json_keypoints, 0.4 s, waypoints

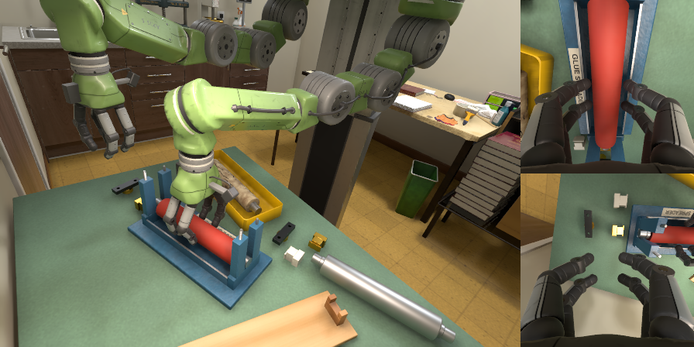R 703 -213 1039, 0 0 -100, -8 100 0, 34, tips 18 -26 146, 18 24 146, -18 24 146, -18 -24 146. L 663 3 922, 0 0 -100, 100 0 0, 46, tips 19 30 145, 18 -31 146, -18 -31 146, -18 30 146. Base. Camera 955 312 1336, -72 -43 -54, -57 81 11
{"right": {"points": [703.1, -213.9, 1159.1, 704.8, -240.5, 1039.0, 700.4, -186.4, 1039.2], "thumb": [18.4, -26.0, 145.8], "index": [18.4, 24.2, 145.5], "middle": [-18.4, 24.0, 145.7], "ring": [-18.4, -23.9, 145.6]}, "left": {"points": [662.6, 2.3, 1041.6, 695.7, 2.7, 921.6, 629.8, 2.6, 921.6], "thumb": [18.7, 30.4, 145.3], "index": [18.4, -31.4, 146.2], "middle": [-18.4, -31.3, 146.2], "ring": [-18.4, 30.2, 145.7]}, "base": [0.0, 0.0, 0.000]}

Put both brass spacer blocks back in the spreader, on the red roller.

{"right": {"points": [684.7, -216.9, 1106.6, 704.2, -237.2, 986.2, 665.3, -191.5, 987.1], "thumb": [18.5, -27.9, 146.4], "index": [18.4, 28.0, 146.3], "middle": [-18.4, 27.9, 146.4], "ring": [-18.4, -27.9, 146.4]}, "left": {"points": [659.7, 3.8, 1112.1, 695.8, 5.9, 992.1, 623.9, 2.6, 992.0], "thumb": [18.7, 34.4, 146.4], "index": [18.4, -34.0, 146.4], "middle": [-18.4, -33.9, 146.3], "ring": [-18.4, 34.3, 146.8]}, "base": [0.0, 0.1, 0.000]}
